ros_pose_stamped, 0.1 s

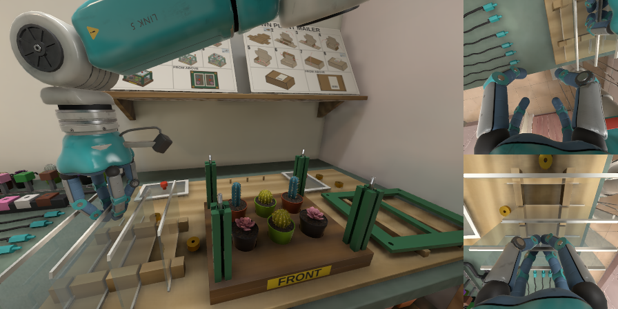R 419 117 951, 1 1 -100, -69 72 0, 6, tips 0 -9 124, 9 0 125, 0 10 125, -10 0 124. L 338 250 1041, 0 0 -100, 48 -88 0, 61, tips 0 38 123, 37 0 123, 0 -37 123, -37 0 123. Base. Camera 167 -21 1109, 93 -22 -29, -23 -97 0
right_pose: {position: {x: 0.4185, y: 0.1165, z: 0.9509}, orientation: {x: -0.371, y: 0.929, z: 0.002, w: 0.004}}
right_gripper: {position: 0.0056}
right_thumb: {thumb_x: 0.0000, thumb_y: -0.0089, thumb_z: 0.1241}
right_index: {index_x: 0.0088, index_y: 0.0000, index_z: 0.1247}
right_middle: {middle_x: 0.0000, middle_y: 0.0101, middle_z: 0.1247}
right_ring: {ring_x: -0.0104, ring_y: 0.0000, ring_z: 0.1242}
left_pose: {position: {x: 0.3378, y: 0.2504, z: 1.0410}, orientation: {x: 0.969, y: 0.247, z: -0.001, w: 0.000}}
left_gripper: {position: 0.0613}
left_thumb: {thumb_x: 0.0000, thumb_y: 0.0376, thumb_z: 0.1231}
left_index: {index_x: 0.0374, index_y: 0.0000, index_z: 0.1235}
left_middle: {middle_x: 0.0000, middle_y: -0.0371, middle_z: 0.1233}
left_ring: {ring_x: -0.0370, ring_y: 0.0000, ring_z: 0.1231}
base: {forward: 0.0000, left: 0.0000, turn_left: 0.000}

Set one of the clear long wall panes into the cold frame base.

right_pose: {position: {x: 0.4186, y: 0.1165, z: 0.9505}, orientation: {x: -0.371, y: 0.929, z: 0.001, w: 0.004}}
right_gripper: {position: 0.0000}
right_thumb: {thumb_x: 0.0000, thumb_y: -0.0009, thumb_z: 0.1182}
right_index: {index_x: -0.0061, index_y: 0.0000, index_z: 0.1155}
right_middle: {middle_x: 0.0000, middle_y: -0.0041, middle_z: 0.1157}
right_ring: {ring_x: 0.0028, ring_y: 0.0000, ring_z: 0.1163}
left_pose: {position: {x: 0.3377, y: 0.2503, z: 1.0410}, orientation: {x: 0.969, y: 0.247, z: -0.001, w: 0.000}}
left_gripper: {position: 0.0618}
left_thumb: {thumb_x: 0.0000, thumb_y: 0.0385, thumb_z: 0.1231}
left_index: {index_x: 0.0385, index_y: 0.0000, index_z: 0.1234}
left_middle: {middle_x: 0.0000, middle_y: -0.0381, middle_z: 0.1232}
left_ring: {ring_x: -0.0381, ring_y: 0.0000, ring_z: 0.1230}
